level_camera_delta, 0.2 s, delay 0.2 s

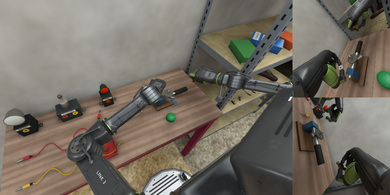R 291 599 603, -16 79 59, -88 -39 28, 8, tips 17 28 106, 18 59 108, 6 44 67, -10 41 59, -22 40 54. L 86 607 498, 5 96 27, -36 27 -89, 6, tips 18 -32 106, 18 -61 108, 6 -45 62, -10 -43 56, -22 -42 51. Base. Camera 737, 2 79 61, 100 -2 0

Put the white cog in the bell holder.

R500500500500500500496t499502498i500495498m500500499r500500500l500499500 L564513544478503502494t500496497i501507496m500501501r500500500l501501501 B500500500
